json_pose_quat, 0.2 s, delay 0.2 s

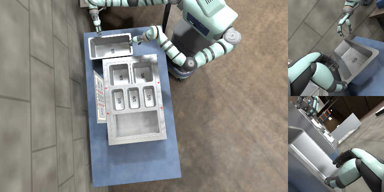R 608 -491 153, 27 34 -90, 57 70 44, 38, tips 12 14 104, 18 64 106, 3 65 105. L 507 -232 181, 16 -13 -98, -76 62 -21, 38, tips 13 -14 104, 18 -64 105, 3 -64 105. Base. Camera 849 185 1349, -10 -10 -99, -69 72 0
{"right": {"position": [0.608, -0.491, 0.153], "rotation": [0.074, 0.325, 0.918, 0.213], "gripper": 0.038, "thumb": [0.012, 0.014, 0.104], "index": [0.018, 0.064, 0.106], "middle": [0.003, 0.065, 0.105]}, "left": {"position": [0.507, -0.232, 0.181], "rotation": [0.046, -0.428, 0.898, -0.093], "gripper": 0.038, "thumb": [0.013, -0.014, 0.104], "index": [0.018, -0.064, 0.105], "middle": [0.003, -0.064, 0.105]}, "base": [0.000, 0.000, 0.000]}

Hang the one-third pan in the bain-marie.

{"right": {"position": [0.609, -0.490, 0.149], "rotation": [0.075, 0.326, 0.918, 0.213], "thumb": [0.013, 0.014, 0.104]}, "left": {"position": [0.510, -0.238, 0.171]}}
